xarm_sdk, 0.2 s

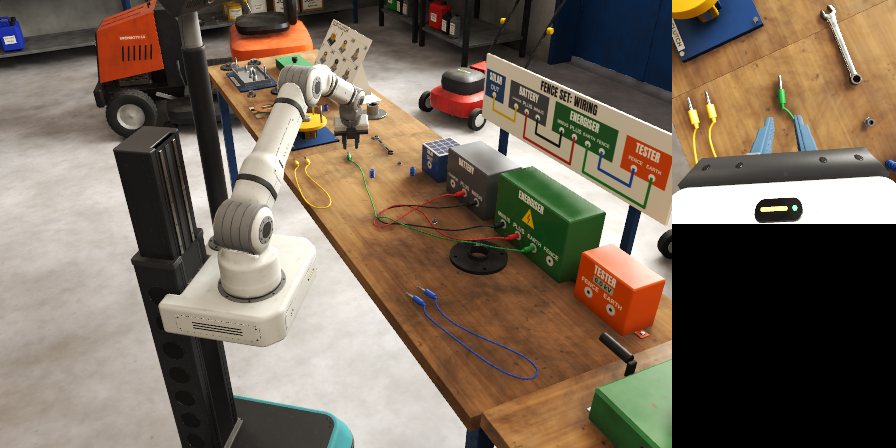R 119 761 929, -13 39 -91, 95 31 0, 28. Base. Camera 608 -1095 1801, -24 82 -53, 96 26 -5
arm.set_servo_cartesian([119.4, 760.7, 929.2, -179.7, -24.6, 107.8])
arm.set_gripper_position(219)
base.move(0.0, 0.0, 0.0)

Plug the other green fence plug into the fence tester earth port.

arm.set_servo_cartesian([112.3, 773.3, 915.9, -180.1, -24.9, 108.8])
base.move(0.2, 0.0, 0.0)
